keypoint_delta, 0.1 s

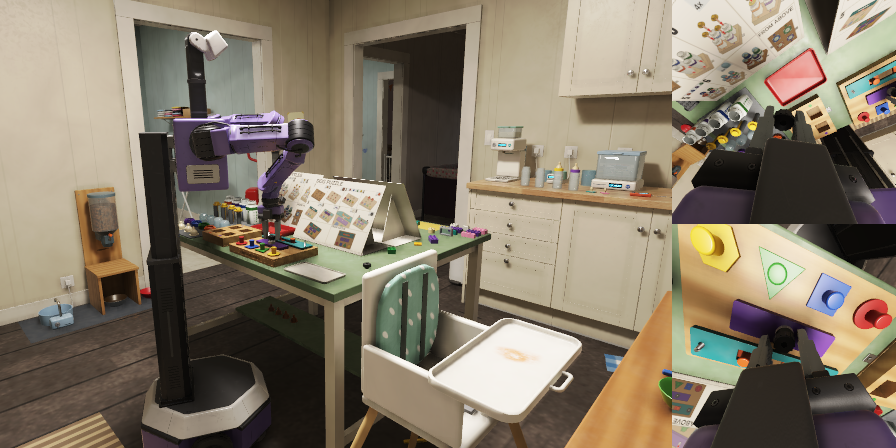R -257 429 1657, 0 100 0, -98 0 22, 39. L -285 188 2046, 0 100 0, 3 0 -100, 29. Base. Camera 504, 0 22 97, 100 0 0

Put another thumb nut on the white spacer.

R500500499500500527500500474 L500500500500500507500500492 B500500500
